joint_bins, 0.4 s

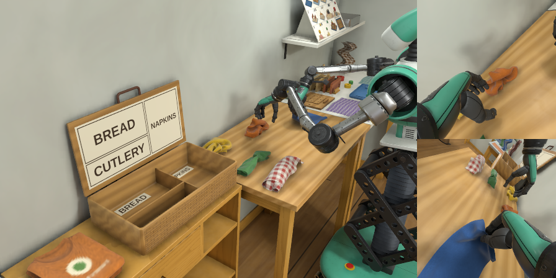R joints 70 41 -74 81 101 -61 -55, 533 -106 871, 2 0 -100, 10 100 0, 0, tips 16 43 125, 16 57 127, 4 50 127, -12 47 121, -28 49 109. L joints 46 28 -37 97 30 -79 27, 584 129 918, 0 0 -100, -98 18 0, 50, tips 15 -14 125, 21 -79 125, 4 -79 126, -13 -79 122, -28 -82 110. Torso joints 271. Base. Camera -218 1688 1712, 53 -71 -46, -80 -59 0

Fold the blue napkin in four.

129 149 134 143 147 127 120 0 128 128 128 128 128 128 128 128 128 128 128 128 128 128 128 128 128 128 128 128 128 128 133 128 128 128 128 128 128 128 128 128 128 128 128 128 128 128 128 128 128 128
